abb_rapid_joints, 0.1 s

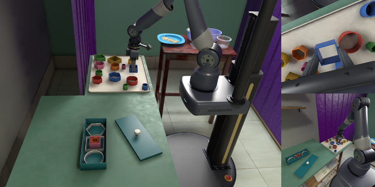R joints 29 36 98 0 46 -24, 419 -200 75, 0 -1 -100, 8 100 -1, 49. Torso joints 486. Base. Camera 581 1075 754, -14 -82 -56, -99 13 6
MoveAbsJ [29.1,35.9,98.2,-0.2,45.5,-24.3], vmax, fine, tool0;
g_MoveTo 48.9;
Set_torso [486.3];
Set_base [0.0,0.0,0.0];

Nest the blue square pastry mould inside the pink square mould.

MoveAbsJ [22.8,33.9,98.2,-0.2,47.7,-18.1], vmax, fine, tool0;
g_MoveTo 39.9;
Set_base [0.0,-0.2,0.0];
